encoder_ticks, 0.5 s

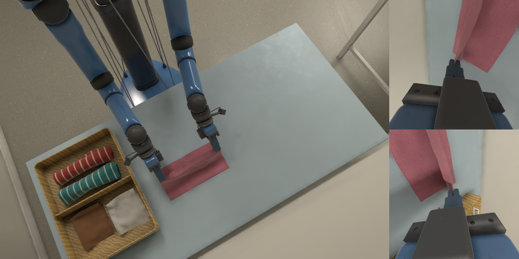R joints -5 12 94 -4 -60 -84, 668 -179 84, 72 0 -69, 69 0 72, 2. L joints -17 15 89 -14 -60 -71, 670 85 84, 72 0 -70, -70 0 -72, 2. Torso joints 672. Base. Camera 932 -107 1318, -29 12 -95, 49 87 -4
1992,2187,3112,2000,1368,1088,2,1856,2223,3061,1890,1360,1241,2,672,0,0,2048

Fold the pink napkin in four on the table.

1987,2129,3135,1999,1373,1095,0,1844,2170,3083,1891,1360,1251,1,672,0,0,2048
